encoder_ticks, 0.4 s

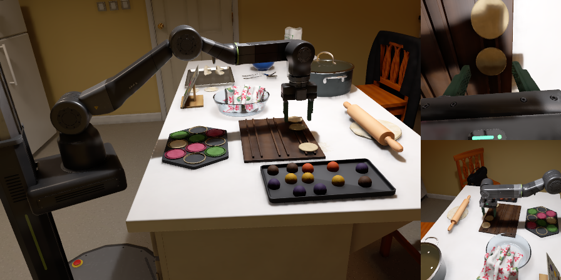R joints 16 71 20 0 89 -79, 766 -267 57, 0 0 -100, 90 -44 0, 68. Torso joints 441. Base. Camera 55 -1146 503, 36 83 -42, 90 -42 -7
2227,2855,2278,2047,3058,1145,68,441,0,0,2048

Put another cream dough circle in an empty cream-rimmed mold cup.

2227,2861,2289,2047,3041,1146,68,441,0,0,2048
